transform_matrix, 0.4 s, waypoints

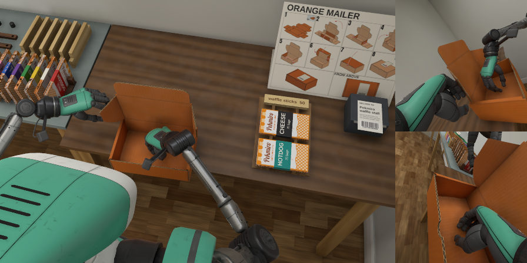R 479 -4 777, 0 1 -100, 61 79 1, 16, tips 15 33 123, 21 63 125, 4 64 125, -13 64 122, -28 66 110. L 519 162 893, 25 -48 -84, -44 71 -55, 18, tips 15 -30 125, 20 -61 125, 4 -64 126, -12 -64 121, -27 -67 109. Base. Camera -77 -252 1890, 51 11 -85, 20 -98 -1
right matrix: -0.790 0.613 0.001 0.479 0.613 0.790 0.011 -0.004 0.006 0.009 -1.000 0.777; gripper: 0.016; thumb: 0.015 0.033 0.123; index: 0.021 0.063 0.125; middle: 0.004 0.064 0.125; ring: -0.013 0.064 0.122; little: -0.028 0.066 0.110
left matrix: -0.861 -0.441 0.255 0.519 -0.508 0.713 -0.483 0.162 0.032 -0.545 -0.838 0.893; gripper: 0.018; thumb: 0.015 -0.030 0.125; index: 0.020 -0.061 0.125; middle: 0.004 -0.064 0.126; ring: -0.012 -0.064 0.121; little: -0.027 -0.067 0.109
base: 0.000 0.000 0.000

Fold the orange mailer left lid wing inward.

right matrix: -0.789 0.614 -0.009 0.478 0.614 0.789 0.000 -0.007 0.008 -0.005 -1.000 0.765; gripper: 0.034; thumb: 0.014 0.019 0.126; index: 0.021 0.069 0.126; middle: 0.004 0.067 0.126
left matrix: -0.795 -0.527 0.301 0.511 -0.606 0.668 -0.431 0.131 0.026 -0.525 -0.851 0.899; gripper: 0.021; thumb: 0.015 -0.029 0.125; index: 0.021 -0.066 0.126; little: -0.027 -0.066 0.109
